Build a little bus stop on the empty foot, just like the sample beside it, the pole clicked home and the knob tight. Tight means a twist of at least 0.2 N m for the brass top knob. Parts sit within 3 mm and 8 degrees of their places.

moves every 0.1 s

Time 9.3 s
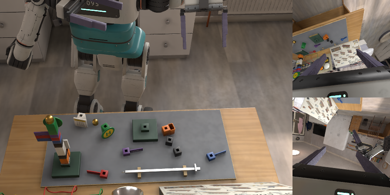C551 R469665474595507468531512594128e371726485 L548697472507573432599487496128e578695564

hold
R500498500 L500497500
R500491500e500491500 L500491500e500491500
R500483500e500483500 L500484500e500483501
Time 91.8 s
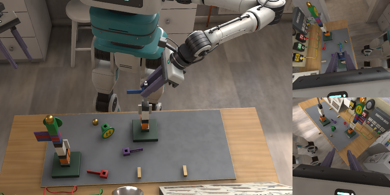C551 R385710461542582461432500427050e336667559 L493716434440580496494500600026e596659479

L500538500500499500500
L500528500
L500518500
L501509500
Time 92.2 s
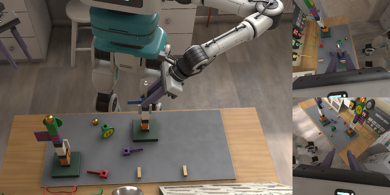C551 R385710461542582461432500427050e336667559 L493729434440580496494500600026e596663478

hold
L500501500
hold
L500501500500500500519
hold
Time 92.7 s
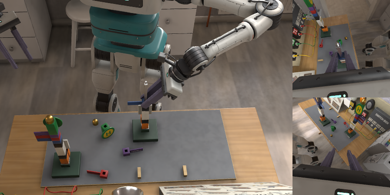C551 R385710461542582461432500427050e336667559 L494729434440580496493500600026e596663478

hold
hold
hold
hold
R509504492500502500500 L509493500
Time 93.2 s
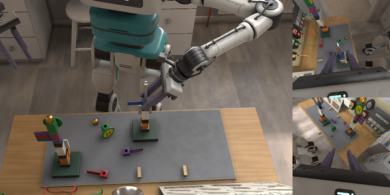C551 R385710461542582461431500427050e336667559 L494729434440580496494500600045e596663478

R520510484500504500513 L520486500500500499500
R532515475500507501500 L527484497500501498500
R540519469500509501540 L530484492501503496500
R545521466500510501500 L531486481501506493500e498492497
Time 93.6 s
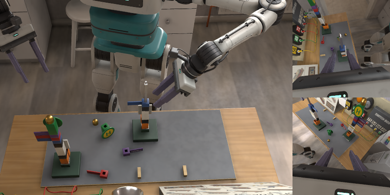C551 R400717449536583457424500435079e336667545 L506722432444583498496500600045e599663484

R546522465501510500500 L530488473500508491500e490487485
R546522465500511500500 L529488474500508491500
R545523466500511500500 L531487482500506494500
R546523467500512500500e527508437 L539486493500500498500
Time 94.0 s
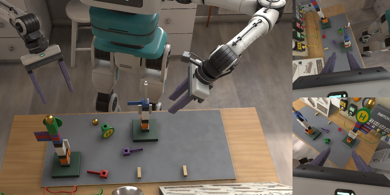C551 R420727434529583453414500448090e341670518 L520716423452588503506500600045e597659480

R546523468500513501500e534509438 L548487503500493500500
R545525468500514501500e540514442 L552489512500488502500
R544527468499515500500e545518448 L551491517500487504500
R541529466498517500500e551520453 L546493518499487505500
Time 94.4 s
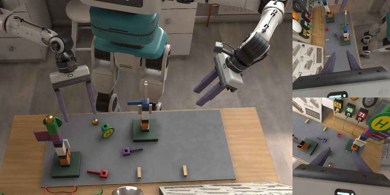C551 R441738421518583447405500468090e359675492 L542712428449586494489500599045e605666497

R537531464498519500500e554523460 L541495517499487504500
R529532459497520499500e555524468 L534496514500489504500
R520533454495521499500e554524476 L527497512500491503500
R509531451494520500500 L518498509500494502500
